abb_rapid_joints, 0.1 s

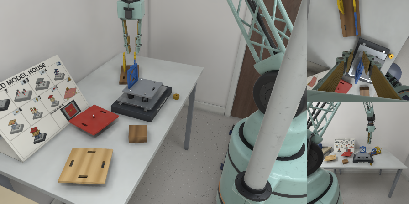R joints 7 37 94 1 49 46, 828 -87 248, -2 2 -100, -80 -60 1, 34. Torso joints 110. Base. Camera -131 674 722, 60 -57 -55, -69 -73 1
MoveAbsJ [6.5,37.5,94.5,1.0,49.4,46.2], vmax, fine, tool0;
g_MoveTo 33.7;
Set_torso [110.5];
Set_base [0.0,0.0,0.0];

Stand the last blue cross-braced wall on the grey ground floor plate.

MoveAbsJ [8.3,41.3,90.1,0.4,48.6,39.2], vmax, fine, tool0;
